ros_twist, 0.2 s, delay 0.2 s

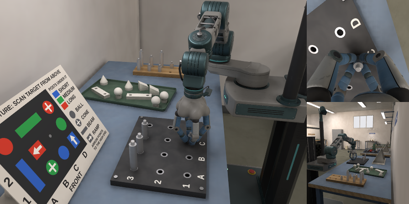R 307 430 43, -2 2 -100, -26 96 2, 18, tips 0 -18 158, 18 0 159, 0 19 158, -18 0 158. Base. Camera 296 1174 571, 16 -87 -47, -98 -18 0

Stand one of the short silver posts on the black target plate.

twist: {linear: {x: 0.000, y: 0.000, z: 0.000}, angular: {x: 0.00, y: 0.00, z: 0.00}}
gripper: {position: 0.036}
thumb: {thumb_x: 0.000, thumb_y: -0.025, thumb_z: 0.000}
index: {index_x: 0.021, index_y: 0.000, index_z: -0.006}
middle: {middle_x: 0.000, middle_y: 0.015, middle_z: -0.005}
ring: {ring_x: -0.020, ring_y: 0.000, ring_z: -0.005}
cmd_vel: {linear: {x: 0.000, y: 0.000}, angular: {z: 0.00}}
